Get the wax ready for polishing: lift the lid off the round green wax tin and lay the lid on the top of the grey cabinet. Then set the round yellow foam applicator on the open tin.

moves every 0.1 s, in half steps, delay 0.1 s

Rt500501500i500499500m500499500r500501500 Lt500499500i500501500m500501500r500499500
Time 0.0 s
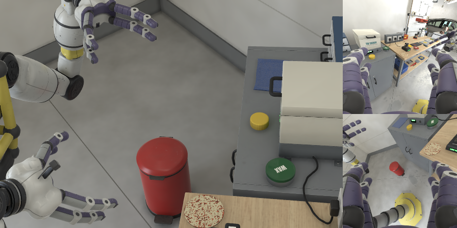C544 R411771476544558568556541428202t529383735i529616735m471616735r471384735e372804335 L435758611558517420421486440202t529617735i529383734m471383734r471617734e351856678

R506502502t500512500i500488500m500488500r500512500 L506502494501500504500t500488500i500512500m500512500r500488500
R514504502498498499500 L518504485501502511500i500512500m500512500
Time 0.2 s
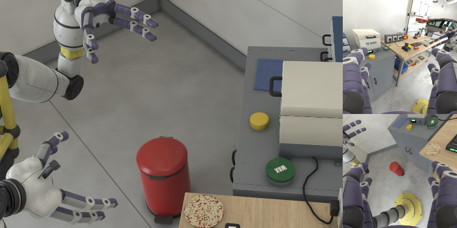C544 R411771476544558568556541428202t529384735i529616735m471616735r471384735e372804335 L435758611558517420421486440202t529616735i529384735m471384735r471616735e351856678

R530508505496498501500t500510500i500489500m500489500r500511500 L538510468499504523500t500489500i500511500m500511500r500489500
R547512511492496499500t500506499i500490499m500490499r500510499 L558514449497506537500t500494500i500511500m500511500r500489500
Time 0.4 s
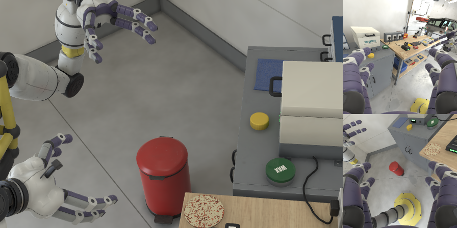C544 R413771477544559568557540428185t529395735i529605735m471605735r471395735e373804335 L437759609556520420421482441185t529606735i529395735m471395735r471605735e352854680

R567516515490496499500t500505500i500489500m500489500r500511500 L577518430494504551500t500495500i500511500m500511500r500489500
R582518518488496498500t500506500i500489500m500489500r500511500 L587520419492502558500t500495500i500511500m500511500r500489500
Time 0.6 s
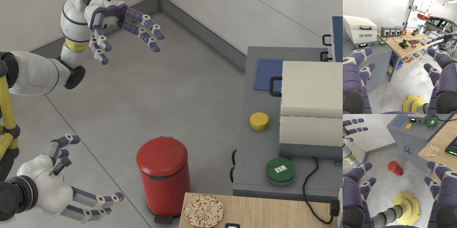C544 R417772478543560567558539428179t529397735i529601735m471601735r471399735e375804337 L442761604551525418423473443179t529603735i529398735m471398735r471602735e354848686

R591520518489498496500t500507500i500489500m500489500r500512500 L589520413489498560500t500493500i500511500m500511500r500489500
R594522520489498494500t500508500i500489500m500489500r500511500 L591518412485494560500t500492500i500511500m500511500r500489500
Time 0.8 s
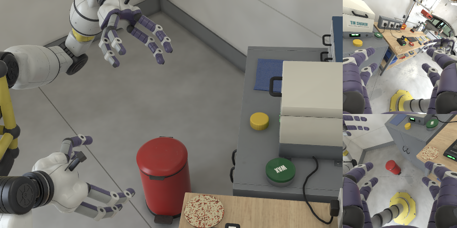C544 R428775480541564565560534428165t529402735i529592735m471592735r471407735e378803340 L453764593541536416432450446166t529599735i529407735m471407735r471593735e359835695

R585520517492500491500t500508500i500489500m500489500r500511500 L581514419483488553500t500492500i500511500m500511500r500489500e537388543
R573516515494502492500t500509500i500489500m500489500r500512500 L569510430483482545500t500492500i500511500m500511500r500489500
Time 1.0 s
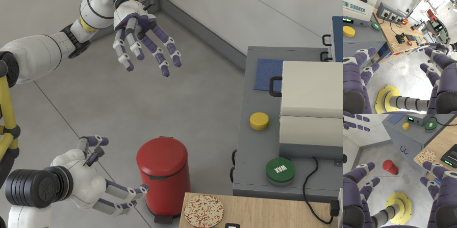C544 R437778482541566563562531427153t529407735i529585735m471585735r471415735e382801344 L462766585533541415447434448153t529593735i529414735m471414735r471586735e365819702

R567514513497504491500t500509500i500488500m500488500r500512500 L561508433483480541500t500492500i500512500m500512500r500488500
R557512512496504492500t500509500i500489500m500489500r500512500 L551506445485482533500t500491500i500512500m500512500r500488500
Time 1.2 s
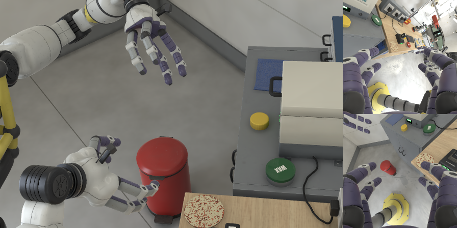C544 R445779484542567561562528427140t529413735i529579735m471579735r471422735e384801347 L469767577530542415463423448142t529588735i529421735m471421735r471579735e368805707

R541510509498504493500t500509500i500495500m500495500r500505500 L539504458488484524500t500491500i500512500m500512500r500488500
R532506506500504494500t500509500i500495500m500495500r500505500e505510512 L527500467489484515500t500490500i500512500m500512500r500488500e506454508
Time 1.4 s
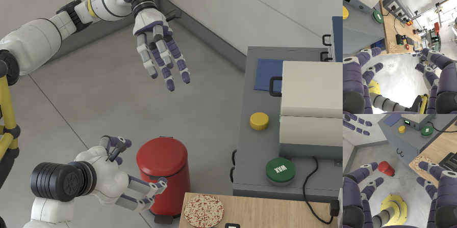C544 R451781486543567560562526426128t529418735i529572735m471572735r471429735e386801349 L474768572529543415476417450129t529582735i529428735m471428735r471572735e371794709

R528506505500504494500t500510500i500496500m500496500e503512509 L527502469491484516500t500490500i500510500m500510500r500490500e510476501
R530506505500502494500t500502500i500499500m500499500r500501500e503508509 L529502469491486516500t500490500i500505500m500505500r500495500e528510486
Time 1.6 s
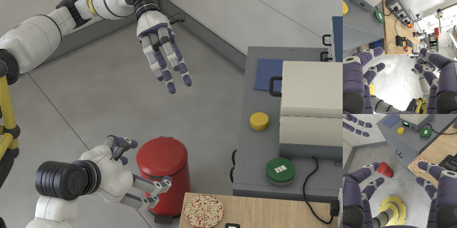C544 R454782486545567560562524426121t529424735i529570735m471570735r471430735e387801350 L477769569531543415484414451115t529576735i529435735m471435735r471565735e372788710

R531506508498502493500t500503500i500491500m500491500r500510500 L529502467490488518500t500491500i500504500m500504500r500496500e542534474
R533508508t500504500i500499500m500499500r500501500 L532504466491486520500t500489500i500502500m500502500r500498500e551546464
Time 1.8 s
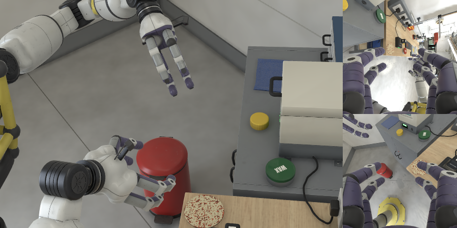C544 R457782487546566559562523425116t529427735i529569735m471569735r471431735e387802351 L480769566532542415492412453106t529570735i529438735m471438735r471562735e376788708

R544510508498504493500t500508499i500489499m500489499r500510499 L540504454491476529500t500498499i500506499m500506499r500494499e572558445
R556514508499504491500t500504500i500503500m500503500r500496500 L550506441490468537500t500499500i500501500m500501500r500499500e584554434
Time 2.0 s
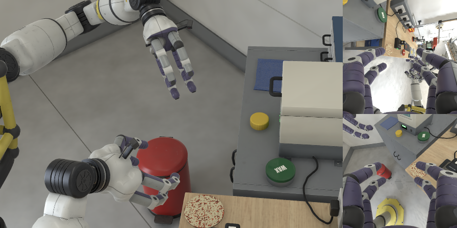C544 R460783488547566558562521425110t529430735i529565735m471565735r471436735e388802353 L484769563533542416502410456098t529564735i529440735m471440735r471560735e381793705

R563518512499504491500 L557506432491464541500t500496500i500505500m500505500r500495500e588532434
R561516511499504489500 L556504436492462539500t500488499i500512499m500512499r500488499e583504436
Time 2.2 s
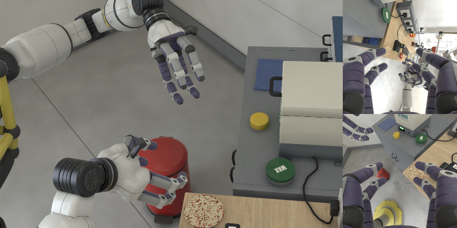C544 R467785489550566557562519424105t529433734i529563734m471563734r471437734e389802355 L490770556536545418521411461097t529565735i529442734m471442734r471558734e390799698

R561516511499504489500 L554502435494456540500t500498500i500501500m500501500r500498500
R564518510500504487500 L557504434495452541500t500501500i500495500m500495500r500505500
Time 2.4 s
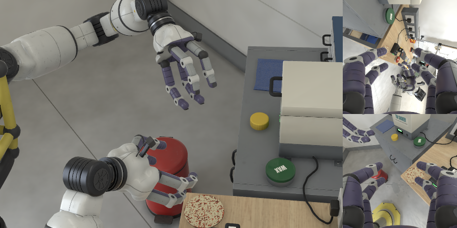C544 R473786491552565556562516423109t529432735i529567735m471567735r471433735e390802357 L496771550540548422540414467083t529557734i529448734m471448734r471552734e400800691

R566518511500506487500 L559504435497450541500
R568520511500506485500 L559502435499448542500
